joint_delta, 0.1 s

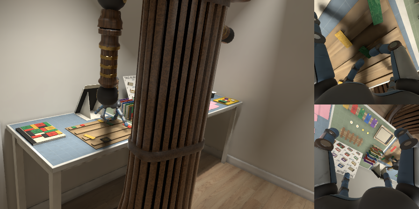R joints 78 77 -90 124 79 -97 -45, 534 -401 1247, 0 0 -100, 0 100 0, 195, tips 0 -110 179, 109 0 179, 0 109 179, -109 0 179. L joints -49 1 22 92 -1 -93 139, 493 24 838, 0 0 -100, 36 -93 0, 29, tips 0 24 163, 146 0 158, 0 -24 163, -146 0 157. Torso joints 610. Base. Camera -936 681 1470, 77 -56 -29, -56 -82 11

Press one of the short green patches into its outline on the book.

R500500500499500500499500 L501500500494501507500499t500499500i500500500m500501500r500500500 B500500500
